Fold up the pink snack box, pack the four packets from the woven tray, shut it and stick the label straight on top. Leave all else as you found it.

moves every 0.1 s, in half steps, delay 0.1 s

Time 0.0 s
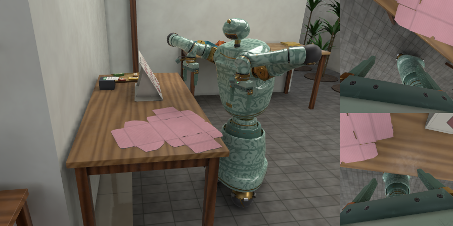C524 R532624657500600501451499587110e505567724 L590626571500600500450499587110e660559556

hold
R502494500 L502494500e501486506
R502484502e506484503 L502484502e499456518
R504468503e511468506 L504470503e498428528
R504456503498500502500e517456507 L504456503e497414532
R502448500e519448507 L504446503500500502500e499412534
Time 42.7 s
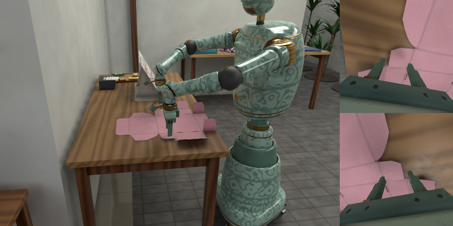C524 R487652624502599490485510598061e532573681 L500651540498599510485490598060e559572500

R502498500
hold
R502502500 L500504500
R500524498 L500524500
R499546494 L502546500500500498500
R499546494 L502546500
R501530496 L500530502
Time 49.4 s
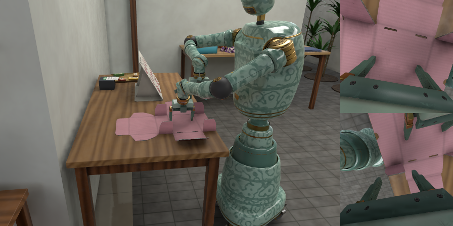C524 R542639620500600500401500485082e534567690 L516659592497597526599500514109e555588519

hold
hold
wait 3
R498500500
R496502499
hold
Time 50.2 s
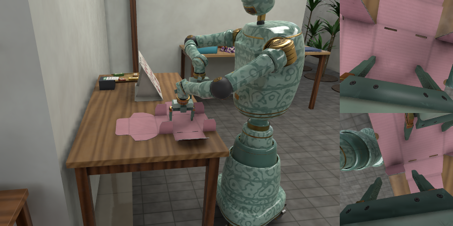C524 R542639620500600500401500485082e534567690 L516659592497597526599500514109e555588519

hold
hold
L500520498
hold
hold
L500522498
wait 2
R502534500
R504570501
R506588499
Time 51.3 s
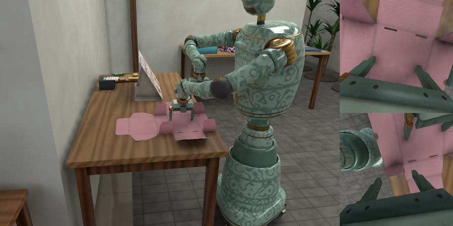C524 R542642620500600500401500485082e534569690 L516659592497596526599500514109e555588519

R504578499
R494540497
R484496498
R478470497
R478462497
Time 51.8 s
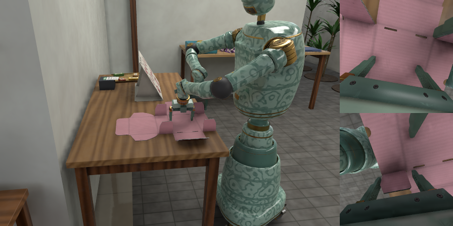C524 R542655620500600500401500485082e536578688 L516659592497597526599500514109e555588519

R468458495500500500500
R456458494
R445462490
R439470489
R435482488
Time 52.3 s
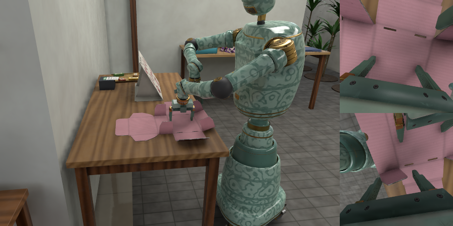C524 R535645618501600500401501485084e534571688 L516659592496597526599500515108e555588519

R433492488
R431502490
R433512488
R445520490
R458520494
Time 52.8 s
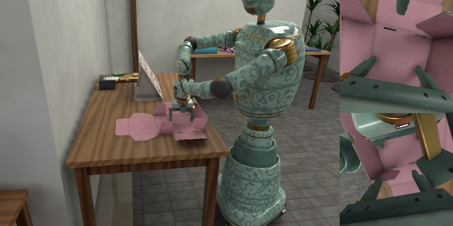C524 R519642615502600500401502485082e532569684 L516659592496597526599500515108e555588519

R476516496
R488512498
hold
R498506500500502502488
hold
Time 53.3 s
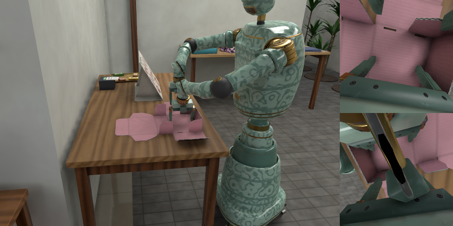C524 R514644614501600500401501485082e532570681 L516659592496597526599500515108e555588519

hold
hold
hold
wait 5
L507474507506498501464
L514424512514498502460e497464463
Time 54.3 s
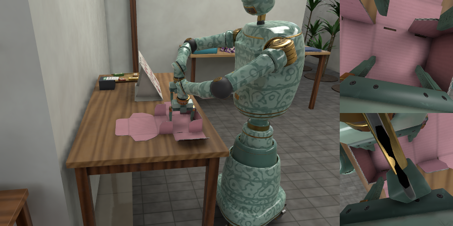C524 R514644614501600500401501486070e532570681 L516659592497597526599500515109e555588519

L525388506514498504460
L547392495508498503463
L571422496504498501500
L585458502502500498497
L571502513
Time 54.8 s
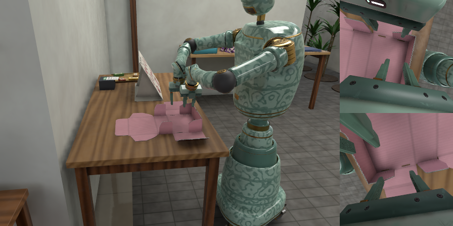C524 R514644614501600500401501486070e532570681 L528637593494594534599501516034e556577508

L543538521
L520560525
L505562523
L500540514
L499516506500500500466
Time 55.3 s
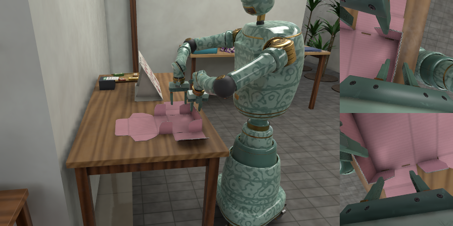C524 R514644614501600500401501486070e532570681 L536648598495594533599500516034e557584511

hold
hold
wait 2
L502506502
L503510505
L503512505
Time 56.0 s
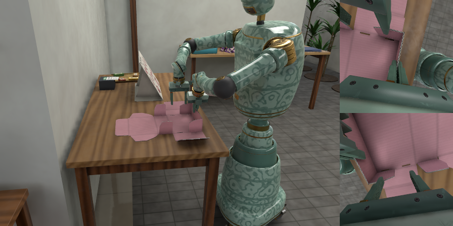C524 R514644614501600500401501486070e532570681 L536649598495594533599499517003e557585512

hold
hold
R466484497500498502503
R428466493500498502510
R391468488498498502500
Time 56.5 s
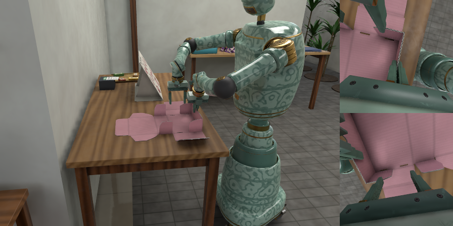C524 R509642614501600501401501485081e531570681 L536649599494594533599500517003e557585512

R377490486498498502500
R401528489500498500500
R436560493500498500500
R470584498500500500500
R492588501500500500500
